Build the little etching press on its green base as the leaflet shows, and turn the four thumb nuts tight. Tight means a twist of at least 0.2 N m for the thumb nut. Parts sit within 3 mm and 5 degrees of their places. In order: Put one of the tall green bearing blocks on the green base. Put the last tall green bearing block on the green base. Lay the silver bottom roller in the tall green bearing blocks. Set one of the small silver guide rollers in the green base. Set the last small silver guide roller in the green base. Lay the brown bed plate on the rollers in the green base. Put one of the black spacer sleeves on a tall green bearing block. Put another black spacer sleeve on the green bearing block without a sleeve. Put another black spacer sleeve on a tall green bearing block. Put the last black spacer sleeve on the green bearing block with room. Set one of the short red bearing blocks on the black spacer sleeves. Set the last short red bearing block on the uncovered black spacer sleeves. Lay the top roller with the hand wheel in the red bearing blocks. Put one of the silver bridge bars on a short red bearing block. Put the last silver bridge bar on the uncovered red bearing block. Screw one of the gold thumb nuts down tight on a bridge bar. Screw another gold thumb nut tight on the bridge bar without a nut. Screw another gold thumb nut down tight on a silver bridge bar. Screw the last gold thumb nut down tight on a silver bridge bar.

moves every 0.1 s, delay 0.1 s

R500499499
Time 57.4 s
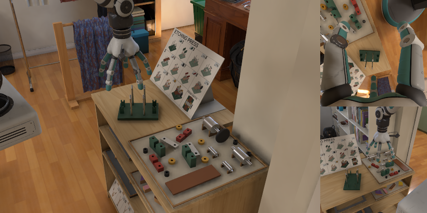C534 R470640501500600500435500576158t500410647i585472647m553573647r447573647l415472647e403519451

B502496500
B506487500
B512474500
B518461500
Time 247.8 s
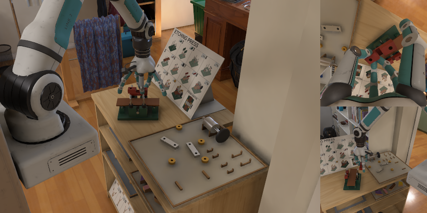C534 R482672537497600499503501600018t500481647i590471645m509514646r492514645l411471645e452539469

R496510515501497500500
R499515505
R500514500m500485493
hold
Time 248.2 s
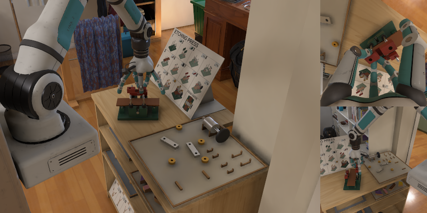C534 R481678543497600499499501600018t500481647i590471645m509513646r491513646l411471645e453545475

hold
hold
hold
Rr499487494
hold
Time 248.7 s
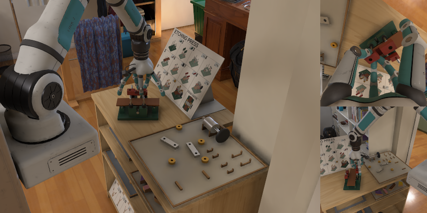C534 R481678543498600500499500600018t500481647i590471645m509513646r491513646l411471645e453545475

hold
R500499499499500501500t500519489m501485493r498487495
R500500499498501501500
R501502500498501500500
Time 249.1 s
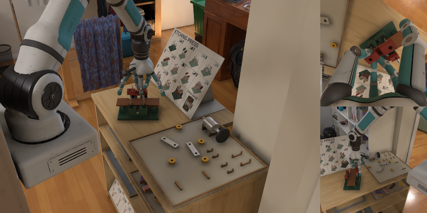C534 R481678544497600499499501600018t500481647i590471645m509513646r491513646l411471645e453546476

R500504499
R499504499
R500504498
R500504499
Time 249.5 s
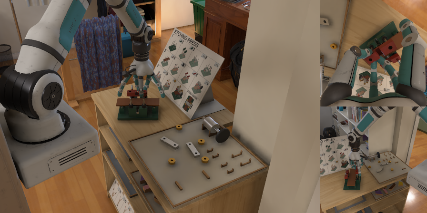C534 R481681544497600497500503600018t500481647i590471645m509513646r491513646l411471645e453548477

R500505499m502486494r497488496
R500505499
R500504498
R500504498
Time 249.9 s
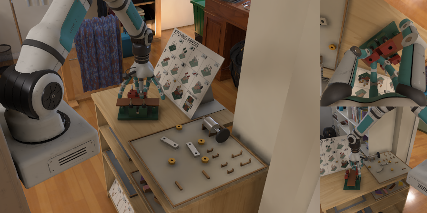C534 R481683544497600497500503600018t500481647i590471645m509513646r491513646l411471645e454549478

R500504499
R500503499
R501501499
R501499498
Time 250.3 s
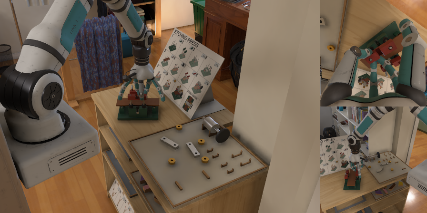C534 R481685544497600497500503600018t500481647i590471645m509513646r491513646l411471645e454550479

R500499497
R499499497t500520488m502485494r496487495
R498499498
R498499500
R499498501
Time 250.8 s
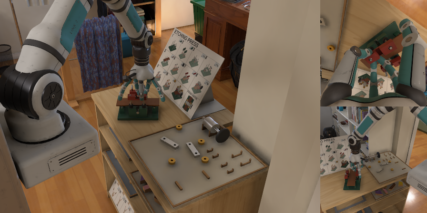C534 R481685544497600498500502600018t500481647i590471645m510513646r491513646l411471645e454550479

R501498500
R501499498
R501501498m503486494r495488496
R500503498
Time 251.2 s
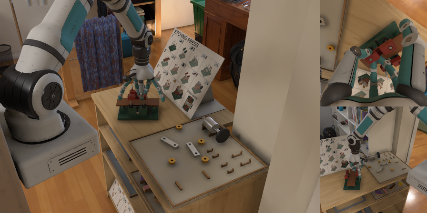C534 R481685544497600497500503600018t500481647i590471645m510513646r491513646l411471645e454550479

R500504498
R500504499
R500504499
R500504499
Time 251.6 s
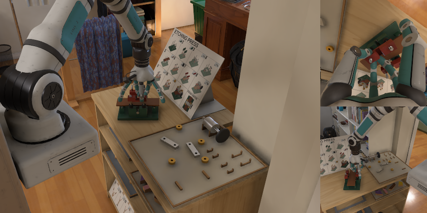C534 R481687544497600497500503600018t500481647i590471645m510513646r491513646l411471645e455552480

R500504499
R500504499
R500504499
R500504499
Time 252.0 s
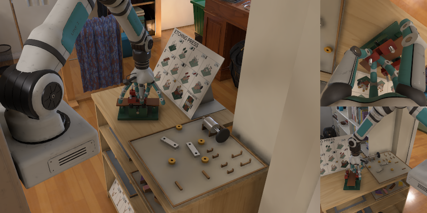C534 R481690544497600497500503600018t500481647i590471645m510513646r490513646l411471645e455553481

R500505498
R500505498
R500503498
hold
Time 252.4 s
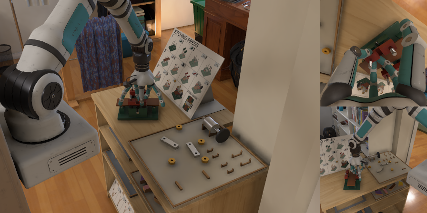C534 R481692544497600497500503600019t500481647i590471645m510513646r490513646l411471645e455554482

hold
hold
Rt500511495m500494498r500495499
Rt500499500m500499500r500499500
Rm501500500r499500500
